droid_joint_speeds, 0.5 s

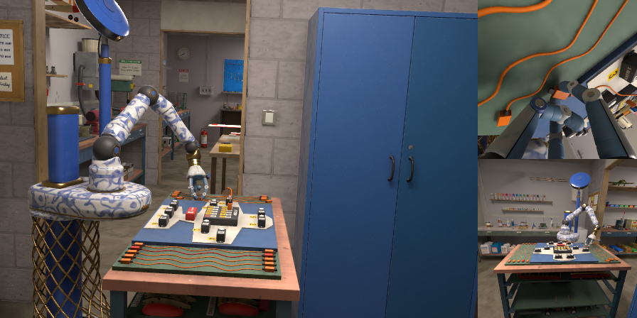R joints -85 44 -26 106 -14 46 121, 334 324 37, 33 -36 -87, 60 -63 49, 22, tips 0 29 102, 14 3 148, -13 3 147. Torso joints 574. Base. Camera 1235 -1592 555, -34 93 -15, 93 35 4

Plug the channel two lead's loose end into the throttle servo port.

[0.13, -0.29, 0.04, 0.25, -0.01, -0.13, -0.27, 0.95, 0.000, 0.000, 0.000, 0.000, 0.000, 0.000, 0.000, 0.000, 0.000, 0.000, 0.000, 0.000, 0.000]
